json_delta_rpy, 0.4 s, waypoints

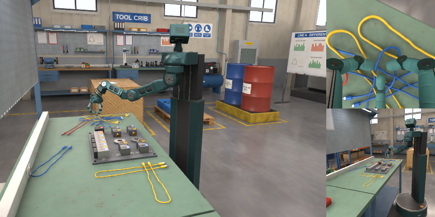R 221 -624 891, 1 -5 -100, -74 67 -4, 24, tips 0 -21 137, 17 10 137, -18 10 137. Base. Camera 1443 924 1414, -78 -57 -24, -60 80 2

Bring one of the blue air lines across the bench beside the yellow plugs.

{"arm": {"position": {"x": -4.3, "y": -5.3, "z": -31.9}, "rotation": {"roll": -0.4, "pitch": 0.2, "yaw": 2.7}, "thumb": {"thumb_x": 0.0, "thumb_y": 0.0, "thumb_z": 0.1}, "index": {"index_x": 0.0, "index_y": 0.4, "index_z": 0.1}, "middle": {"middle_x": -0.3, "middle_y": 0.0, "middle_z": 0.1}}}
